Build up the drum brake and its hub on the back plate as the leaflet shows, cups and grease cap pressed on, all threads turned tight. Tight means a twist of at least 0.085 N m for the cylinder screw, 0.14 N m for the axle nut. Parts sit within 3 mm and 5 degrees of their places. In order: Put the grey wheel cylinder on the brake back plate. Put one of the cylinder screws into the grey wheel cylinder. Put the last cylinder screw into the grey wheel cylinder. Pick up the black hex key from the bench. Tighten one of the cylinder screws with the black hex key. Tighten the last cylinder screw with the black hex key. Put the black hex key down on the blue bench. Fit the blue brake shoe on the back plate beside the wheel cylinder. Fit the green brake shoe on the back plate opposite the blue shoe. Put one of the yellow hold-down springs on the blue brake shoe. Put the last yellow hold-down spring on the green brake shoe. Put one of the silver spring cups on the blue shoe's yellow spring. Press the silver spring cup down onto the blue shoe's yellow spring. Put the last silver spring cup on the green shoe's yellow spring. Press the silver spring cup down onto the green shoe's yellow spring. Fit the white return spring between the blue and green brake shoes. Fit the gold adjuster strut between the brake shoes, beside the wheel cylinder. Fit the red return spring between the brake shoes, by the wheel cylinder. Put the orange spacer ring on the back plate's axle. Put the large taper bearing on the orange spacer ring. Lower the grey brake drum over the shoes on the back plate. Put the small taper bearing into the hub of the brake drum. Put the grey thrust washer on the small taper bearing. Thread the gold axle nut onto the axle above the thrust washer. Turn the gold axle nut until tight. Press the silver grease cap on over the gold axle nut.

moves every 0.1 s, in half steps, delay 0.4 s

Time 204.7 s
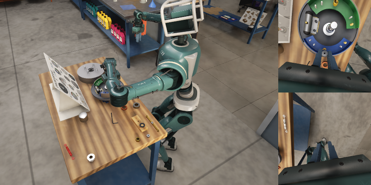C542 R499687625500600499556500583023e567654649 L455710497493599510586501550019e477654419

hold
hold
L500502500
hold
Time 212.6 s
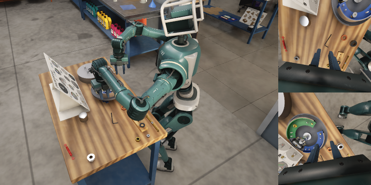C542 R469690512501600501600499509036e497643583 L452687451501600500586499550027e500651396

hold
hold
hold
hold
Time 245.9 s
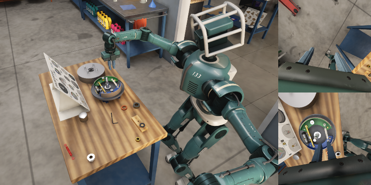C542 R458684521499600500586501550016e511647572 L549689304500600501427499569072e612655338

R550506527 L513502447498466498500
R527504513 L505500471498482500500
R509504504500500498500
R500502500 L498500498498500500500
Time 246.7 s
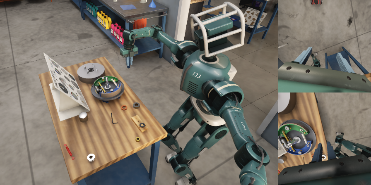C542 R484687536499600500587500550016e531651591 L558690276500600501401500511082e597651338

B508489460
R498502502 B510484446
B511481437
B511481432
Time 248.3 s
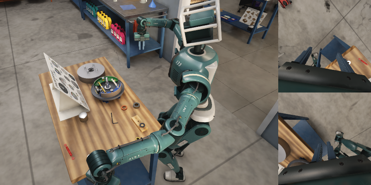C542 R506687592500600500599500512016e571651624 L470690325500600500413500550082e531651366

B518486432
B517488437
B514490448
B511492461
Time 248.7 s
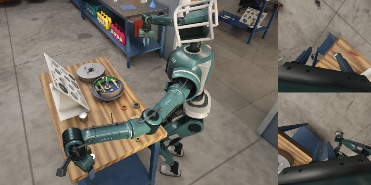C542 R517687608500600500600500496016e586651630 L441690350500600500422500563082e508651381

B507496477
hold
hold
hold
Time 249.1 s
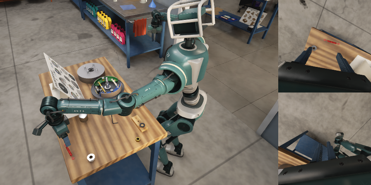C542 R534687626500600500598500478016e607651634 L412689387500600500435500576082e483651404

hold
hold
hold
hold
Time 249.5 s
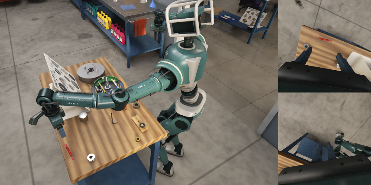C542 R538687629500600500597500474016e611651635 L406690395500600500438500579082e478651410

L500526500
L500554500
L500580498
L500594498
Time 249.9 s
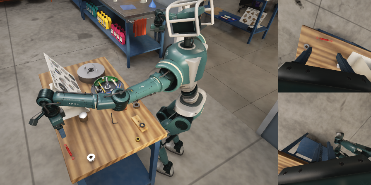C542 R538687629500600500597500474016e611651635 L406690395500600500438500579082e478651409

L500602500
L500596498
L500576498
L500554500
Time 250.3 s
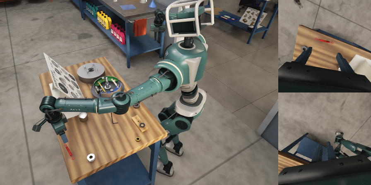C542 R538687629500600500597500474016e611651635 L406702395500600500438500579082e479654408

L500528500
hold
hold
hold
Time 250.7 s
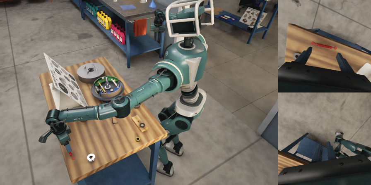C542 R538687629500600500597500474016e611651635 L406721394500600500438500579082e480660407

hold
L502524500
L502546500
L500550500
L500540500500498500500
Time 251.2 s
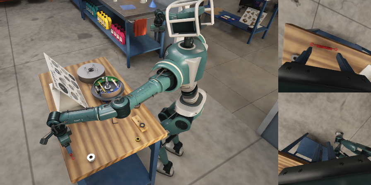C542 R538687629500600500597500474016e611651635 L406723394500600500438500579082e480661407

L500524500
L500508500500500500500
hold
hold
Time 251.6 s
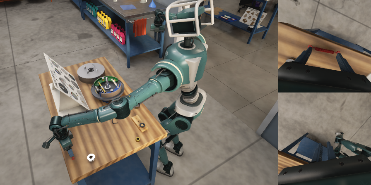C542 R538687629500600500597500474016e611651635 L406732394500600500438500579082e479663408

L500500500500500500460
L500500500500500500460
L500500500500500500460
L500500500500500500460
L500500500500500500490
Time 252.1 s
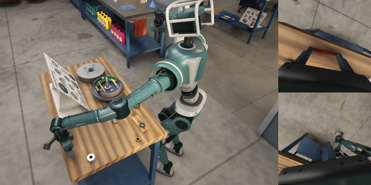C542 R538687629500600500597500474016e611651635 L406734394500600500438500578082e478664409

L500500500500500500490
L500500500500500500490
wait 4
L503476504
L508450513500502500500
L521440539
L535446567500504500500
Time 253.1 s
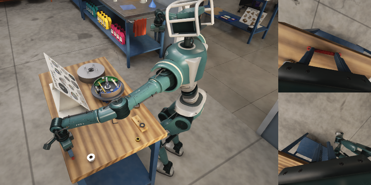C542 R538687629500600500597500474016e611651635 L406734394500600500438500578067e478664409

L546458583
L549468591500504498500
L548478593502504498500
L546484595502504498500
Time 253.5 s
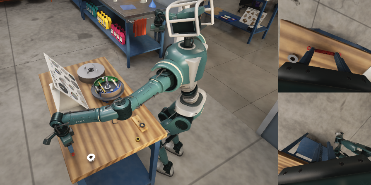C542 R538687629500600500597500474016e611651635 L408726398500600500438500579067e483661404

L542486598
L539486603502504498500
L533488602
Re500500498 L527488603502504500500e473496521
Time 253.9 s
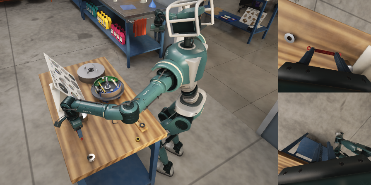C542 R538687629500600500597500474016e611651635 L418718417499600499441500581067e491659397

L521488602500504500500e464496527
L516486607500504500500e458496536
L514490607e451498544
L509490606502504500500e450496550
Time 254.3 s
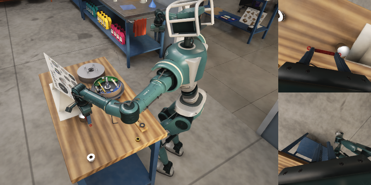C542 R538687629500600500597500474016e611651635 L426715438500600500443500582067e490659398

L509490604e449496556
Re500500500 L507488606500504500500e451494564
L507490606500504500500e452496572
L507492604500504500500e458494571
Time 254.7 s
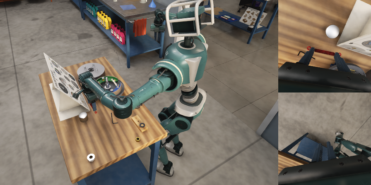C542 R538687629500600500597500474016e611651635 L430712461500600499445500583067e481658406

L507494602502504500500
L506498599502504500500
L506508576
L503514552
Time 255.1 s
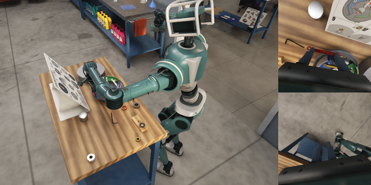C542 R538687629500600500597500474016e611652635 L431710484500600499447501585067e470657420

L502510524
hold
L500500500
hold
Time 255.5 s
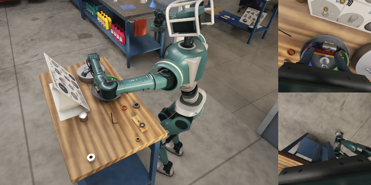C542 R538687630500600500597500474016e611651635 L433710504500600500449501586067e463657435

hold
L500502500
L500504500500502502500
L500508500
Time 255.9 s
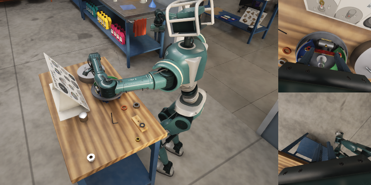C542 R538687629500600500597500474016e611651635 L433711507500600500449500586067e462657438

L500512500
L500516500
L500518500
L500516500
L500512500
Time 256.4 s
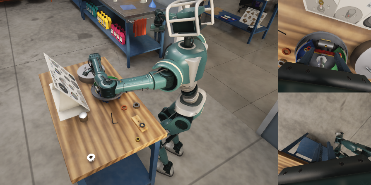C542 R538687629500600500597500474016e611651635 L433712507499600500450499587067e462658437

L500506500
hold
hold
L500502500500500500510
